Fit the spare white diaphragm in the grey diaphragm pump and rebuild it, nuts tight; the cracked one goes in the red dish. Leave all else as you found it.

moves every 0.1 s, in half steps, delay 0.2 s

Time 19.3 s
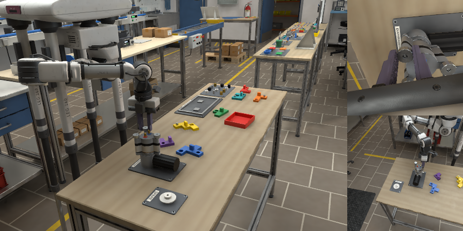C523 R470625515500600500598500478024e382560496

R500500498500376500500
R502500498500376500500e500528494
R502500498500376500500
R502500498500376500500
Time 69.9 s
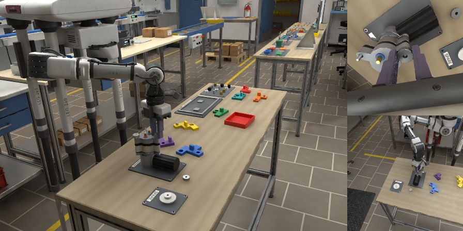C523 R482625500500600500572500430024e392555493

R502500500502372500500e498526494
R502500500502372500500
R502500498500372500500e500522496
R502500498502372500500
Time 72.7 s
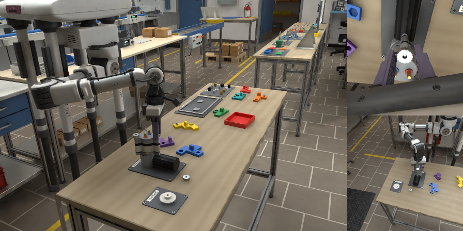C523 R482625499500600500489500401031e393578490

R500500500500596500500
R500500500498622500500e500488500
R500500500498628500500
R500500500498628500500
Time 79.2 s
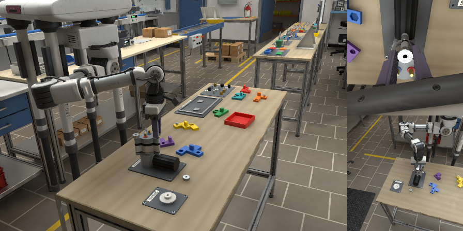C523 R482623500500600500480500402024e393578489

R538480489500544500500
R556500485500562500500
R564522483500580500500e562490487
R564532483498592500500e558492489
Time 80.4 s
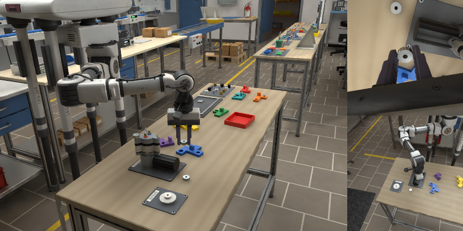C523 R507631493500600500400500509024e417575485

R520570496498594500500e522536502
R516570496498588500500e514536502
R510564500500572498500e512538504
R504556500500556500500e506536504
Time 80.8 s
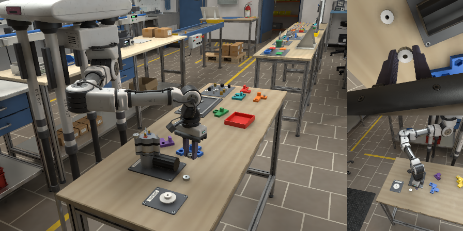C523 R512644491499600500428500569024e422582485

R502540500500532500500e500520502
R500532500498514500510e504516502
R500514498498504500508e498504500
Re498500500
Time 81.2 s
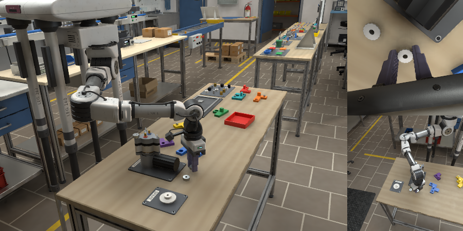C523 R514656491500600501461499592024e424588486

R500502500
hold
hold
hold
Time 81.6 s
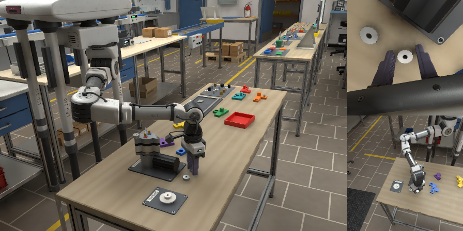C523 R514658491500600500463500593032e424589486

hold
R500482500
R500460500500504500500
R496434500500522498500
R490418502500546498500e484462496
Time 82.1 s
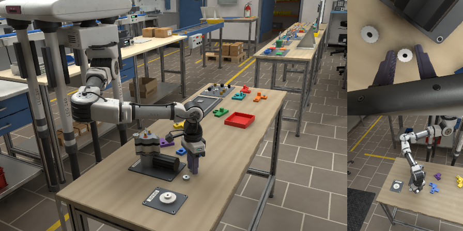C523 R514656491500600500463500593032e424589486

R478410502500572500500e474454496
R466408505500588500500
R454416507500596500500
R446426509500598500500
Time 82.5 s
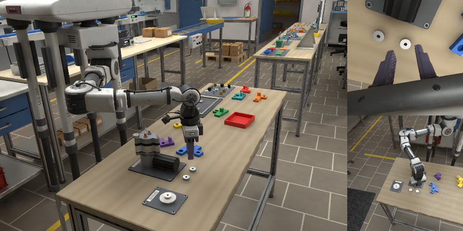C523 R511639492500600500500500600032e421581485

R440438511500600500500e444462505
R436446511500600500500e440460509
R432452511500600500500e436462513
R428462513500600500500e432472517
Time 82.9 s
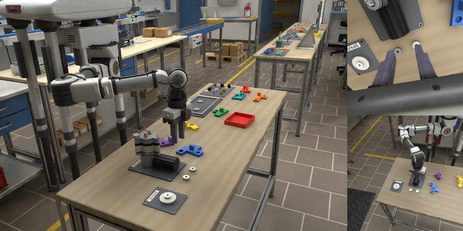C523 R500624494501600500563500577032e411575486

R424462513500600500500e426470521
R418468513500600500500e420472527
R412478515500598500500e415478533
R410488515500596500500e407478542
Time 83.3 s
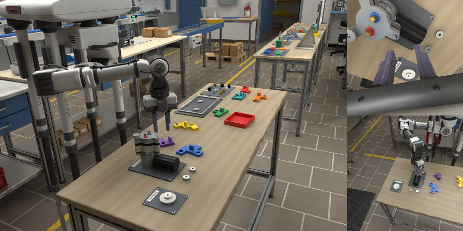C523 R482616497501600499600499509032e392566490

R414504515502586500500
R424520513502570500500
R452538509500546502500
R480546504500524502500
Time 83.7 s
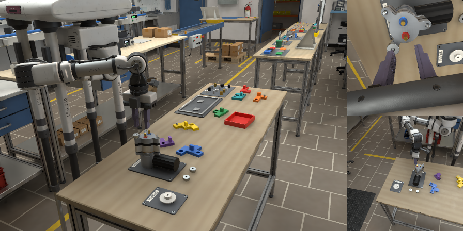C523 R467615499501600500590499456032e378564497

R496544500
R500536500500502500467
R500520500
hold
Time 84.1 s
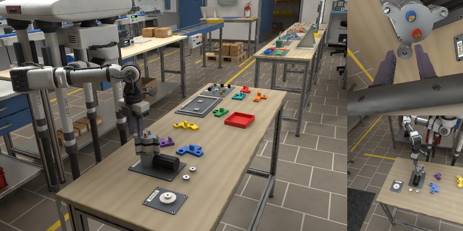C523 R462624500500600500582500442032e372567500

hold
hold
hold
R500500500500452500500e500504500
R500500500502404500500
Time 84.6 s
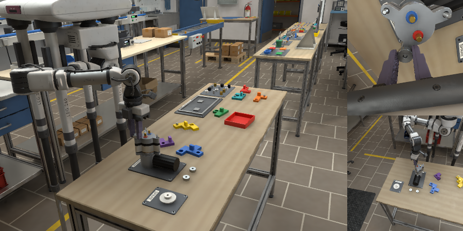C523 R462625500500600500581500442023e372569500

R500500500502378500500e502520498
R500500500502376500500
R502500500502378500500e500512498
R502500500502378500500
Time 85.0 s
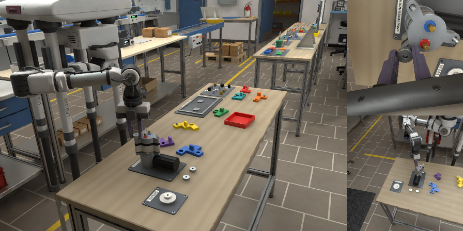C523 R462625500500600500600500501023e372571500

R502500500500378500500
R502500500500378500500e500518498
R500500500502378500500
R500500500502376500500e502516498
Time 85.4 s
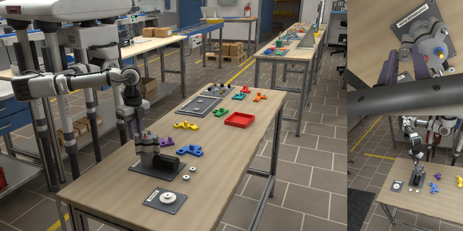C523 R462625500500600500565500576023e372574499

R500500500502376500500
R500500500502378500500e502508498
R500500500502378500500
R500500500502378502500
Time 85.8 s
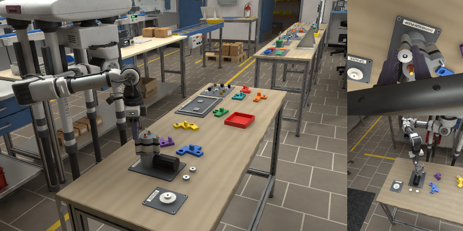C523 R462625500500600500484500599023e372578499

R500500500502378502500e504512498
R500500500502378502500e500478498
R500500500502376500500e498464502
R500500500502376500500
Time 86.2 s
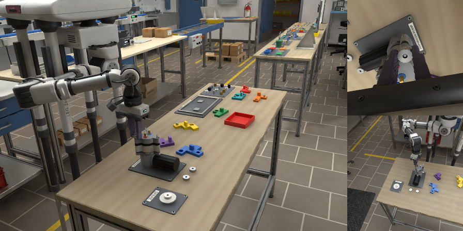C523 R462625500500600500410500543023e372579499

R500500500500378502500
R500500500500378500500e506514498
R500500500502378500500
R500500500500378500500e502506500
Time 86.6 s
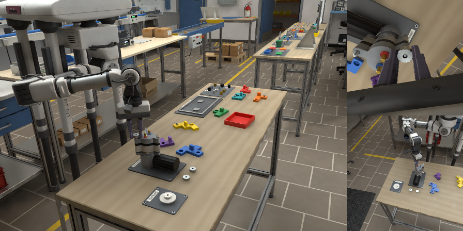C523 R462625500500600500405500470023e372578499

R500500500502378500500
R500500500502384500510
R500500500500424500508
hold
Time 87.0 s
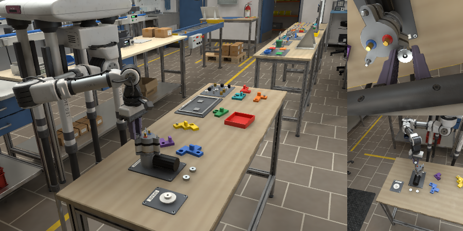C523 R462625500500600500460500408023e373580499

hold
R500500500500500500500
hold
R500500500500508500500e502490500
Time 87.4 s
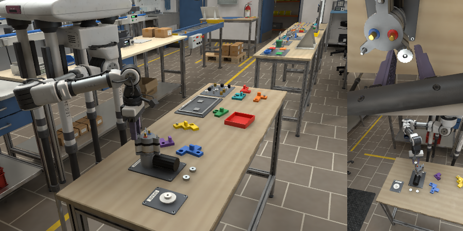C523 R462625500500600500482500402031e373582499

R500500500500550500500e502486500
R500500500500596500500
R500500500500622500500e502490500
R500500500498628500500
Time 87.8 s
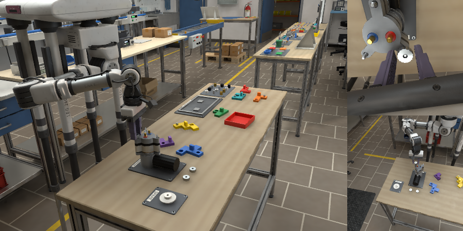C523 R462625500500600500451500413031e373580499

R500500500498628500500e498482500
R500500500498628500500
R502500494498630500500e498484500
R502502498500628500500
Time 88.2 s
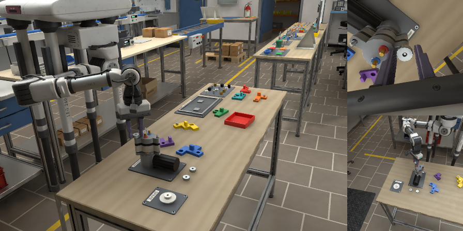C523 R462625501500600500404500472031e373578499

R500500500498628500500e496480502
R502500496496630498500
R502500498498628500500e498478502
R500498500500628500500
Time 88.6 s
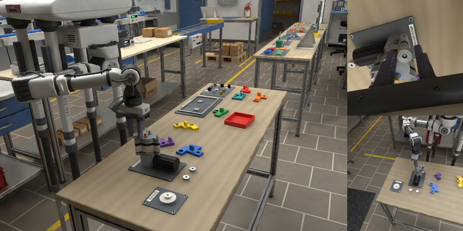C523 R462625500500600500419500558031e372575499

R500500500500628500500e500478502
R500502500498628498500
R500500500498628500500e496474504
R500500502498628500500
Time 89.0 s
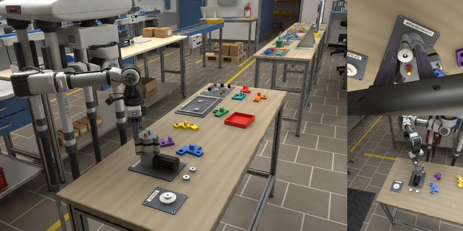C523 R462625500500600500495500600031e372571500

R500498500500628500500
R500500500500628498500e498476506
R500500498498628500500
R500500500498628500500
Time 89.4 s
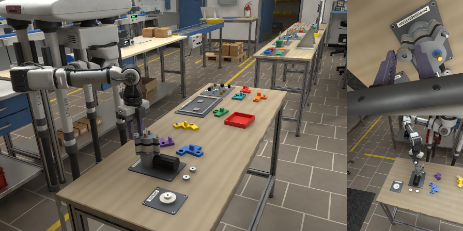C523 R463625500500600500582500557031e372566501

R500500500500628500500e502474504
R500500500500628498500
R500500500498628500500
R500500502498620500489e504474504
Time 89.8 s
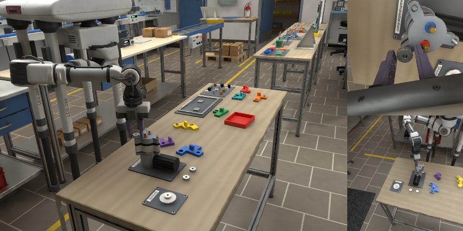C523 R462625500500600500596500472031e372560501

R500500500500578500500
R500500500500532500500
hold
R500500500
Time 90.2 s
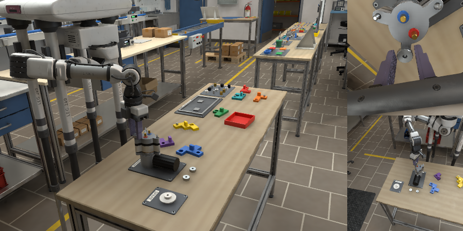C523 R462625500500600500566500425031e373556502

hold
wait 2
R500500500500452500500
R500500500500402500500e498524496
R500500500502374500500
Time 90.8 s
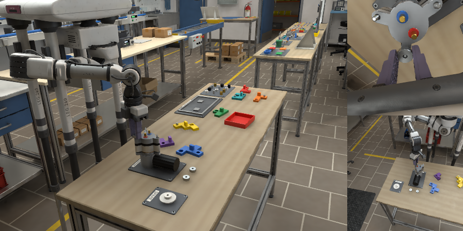C523 R462625500500600500565500424024e373556502

R500500498502372500500e498524496
R500500498502372500500
R502500498500372500500
R502500500500374500500e500524496
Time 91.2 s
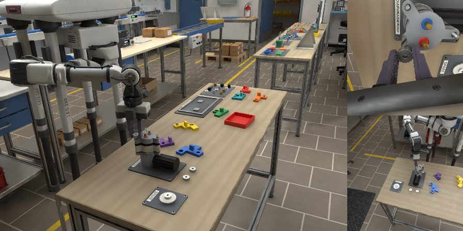C523 R462625500500600500600500491024e372562501

R502500500502374500500
R502500500502372500500e498518498
R502500500502372500500
R502500500502372500500
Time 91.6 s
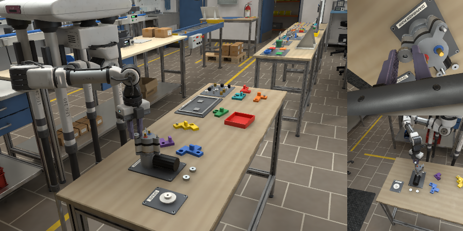C523 R462625500500600500570500572024e372567500

R502500500502372500500e500522496
R502500500502372500500
R500500500502372500500e500516498
R500500500502372500500
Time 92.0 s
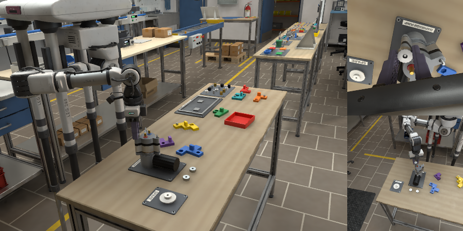C523 R462625500500600500476500597024e372572500

R500500500502372500500e502516498
R500500500502372500500
R500500500502372500500e502514496
R500500500502372500500
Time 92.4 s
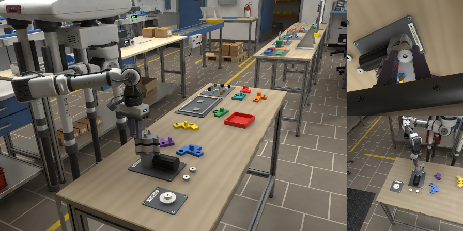C523 R462625500500600500415500552024e372575499

R500500500500372500500e502510498
R500500500500372500500
R500500500502372500500e502512500
R500500500502372500500
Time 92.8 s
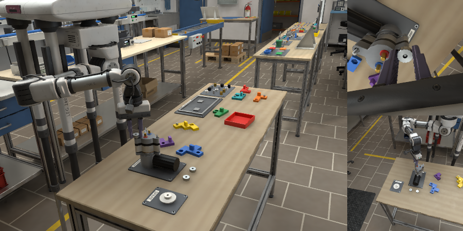C523 R462625500499600500410499456024e373579499

R500500500502382500510
R500500500500422500507
R500500500500468500500
hold
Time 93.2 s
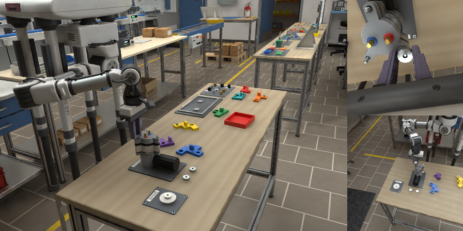C523 R462625500500600500474500404023e373581499

hold
hold
R500500500500508500500
R500500500500550500500e498490498
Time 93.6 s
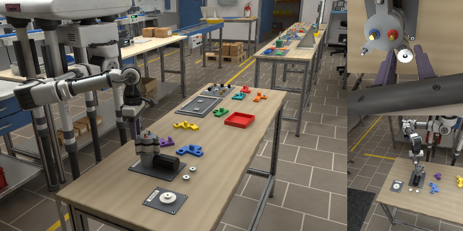C523 R462625500500600500480500402030e373582499

R500500500500596500500
R500500500500622500500e500486500
R502498500498628500500
R500500500498628500500e494482502
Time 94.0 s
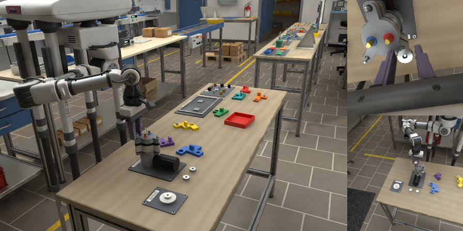C523 R462625500499600500449500414030e373580499

R500500500498628500500
R500500500498628500500e494480502
R500502502500628500500
R500500500500628500500e496486502
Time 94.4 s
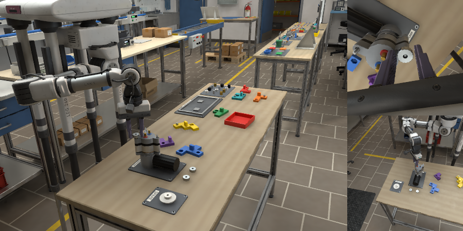C523 R462625500500600500401500486030e373577499

R500500500498628500500
R500500500498628500500e500480502
R500500500498628500500
R500500498498628500500e498478502
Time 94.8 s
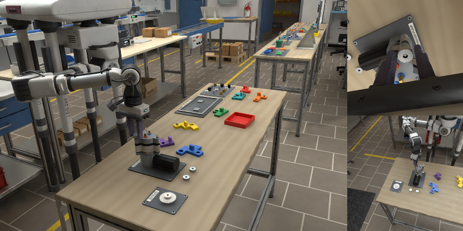C523 R462625500500600500427500569030e372574499

R500500500498628500500
R500500500500628498500e496474506
R500500500500628498500
R500500500500628500500
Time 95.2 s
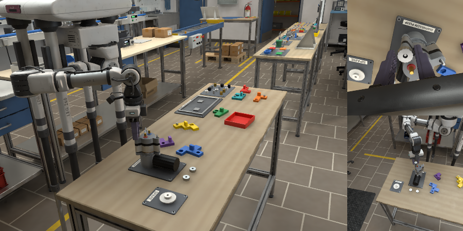C523 R462625500500600500520500598030e372569500

R500498500498628500500e504478502
R500500500498628500500e500472504
R500500500498628500500
R500500500500628498500e500474506
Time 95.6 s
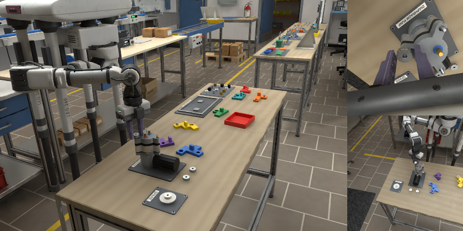C523 R463625500500600500583500555030e372566500

R500500500500628498500
R500500500500628500500e500468506
R500500500498620500489
R500500500498578500500
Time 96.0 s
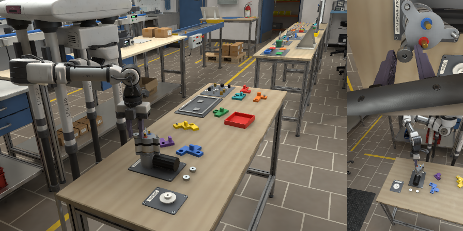C523 R462625500500600500595500469030e372560502

R500500500500532500500
hold
hold
hold
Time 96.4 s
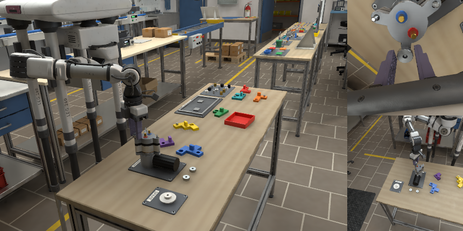C523 R462625500500600500563500423030e372556502

hold
hold
R502500500500450500500
R502500500500400500500e496522496
R502500500502374500500
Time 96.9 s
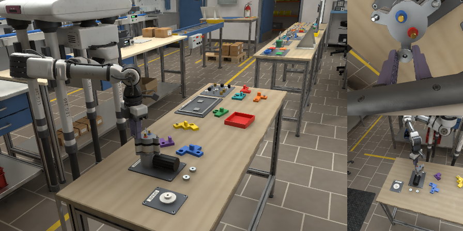C523 R462625500500600500565500424024e373556502

R502500500502372500500e494524496
R500500500502370500500
R500500500502370500500
R502500500502372500500e498524496
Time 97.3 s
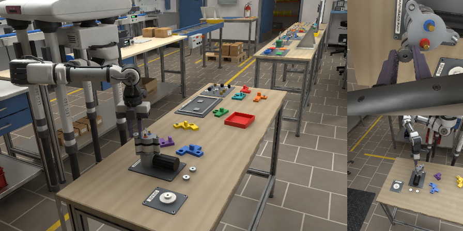C523 R462625500500600500599500511024e372562501

R502500500502372500500
R500500500502372500500
R500500500502372500500e498522498
R500500500502372500500
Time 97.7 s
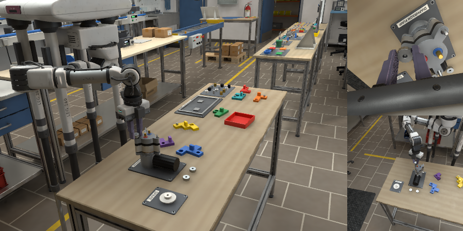C523 R462625500500600500553500585024e372568500

R500500500502372500500
R500500500502372500500e500518498
R500500500502372500500
R500500500502372500500e500514498
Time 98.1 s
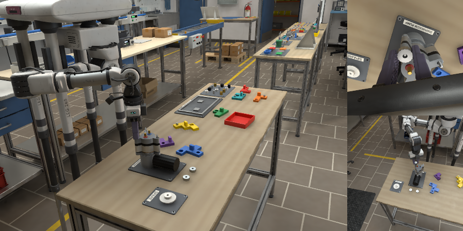C523 R462625500500600500478500597024e372572500

R500500500502372500500
R500500500500372500500e500518498
R500500500500372500500
R500500500500370500500e504510498
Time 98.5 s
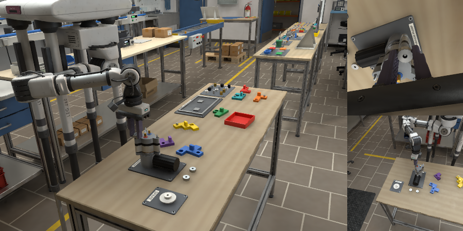C523 R462625500500600501410500543024e372575499

R500500500502370500500
R500500500502372500500
R500500500502372500500e506516498
R500500500500372500500e500508500
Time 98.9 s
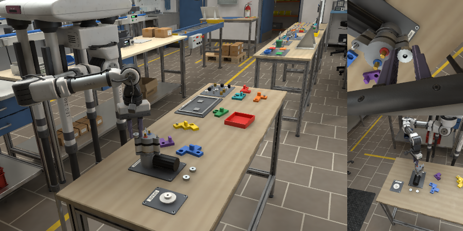C523 R462625500500600500416500446024e373579499

R500500500500380500510
R500500500500422500507
R500500500502468500500
hold
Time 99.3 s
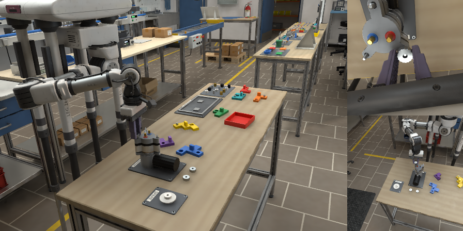C523 R462625500500600499474499404024e373581499

R500500500500508500500
R500500500498550500500e500486500
R500500500498596500500
R500500500500622500500e496442504
